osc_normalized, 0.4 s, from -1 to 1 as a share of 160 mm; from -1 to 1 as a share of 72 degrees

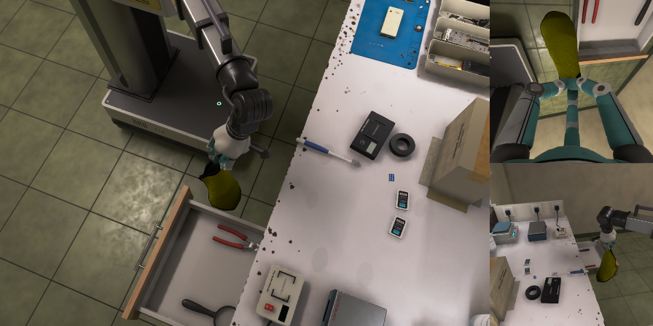R 429 -489 291, -26 -23 -94, -45 -83 32, 0, tips 0 -10 145, 5 -2 142, -6 6 147. Camera 637 -836 1242, -14 35 -93, 93 36 0

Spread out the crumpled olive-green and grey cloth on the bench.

[0.000, 0.000, 0.000, 0.000, 0.000, 0.000, 0.58, 0.000, 0.000, 0.000, 0.000, 0.000, 0.000, 0.000, 0.000, 0.000]
